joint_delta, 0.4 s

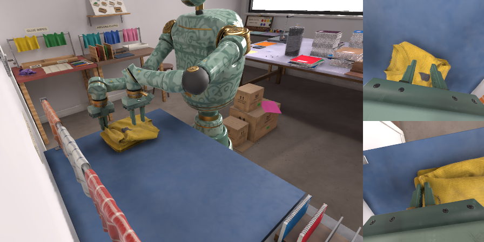R joints 54 -8 -17 56 145 121 59, 597 -100 830, 7 1 -100, -99 -15 -7, 7. L joints 83 23 -89 95 107 -104 23, 479 68 900, 4 0 -100, 99 13 4, 35. Torso joints 323. Base. Camera 784 888 1376, -48 -73 -50, -82 57 -4

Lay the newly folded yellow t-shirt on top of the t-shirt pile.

R500499501498500497501499 L502510480581510500563500
